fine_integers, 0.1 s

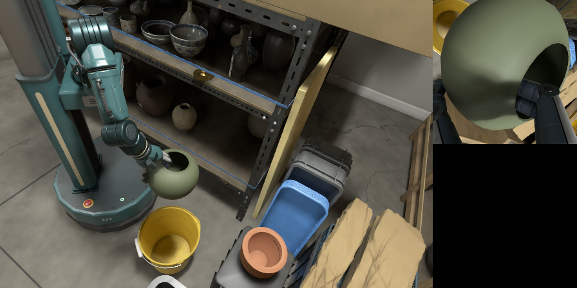R 290 -407 751, 45 12 -88, 85 22 47, 48, tips 0 -71 117, 10 -9 99, -10 -9 97. Camera 276 -913 1424, 22 65 -73, 97 -21 11
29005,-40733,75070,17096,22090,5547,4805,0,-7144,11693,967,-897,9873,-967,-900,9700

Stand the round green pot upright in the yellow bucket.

28975,-40765,73229,17059,22046,5616,3340,0,-5975,12209,967,-1164,9428,-967,-1263,9078
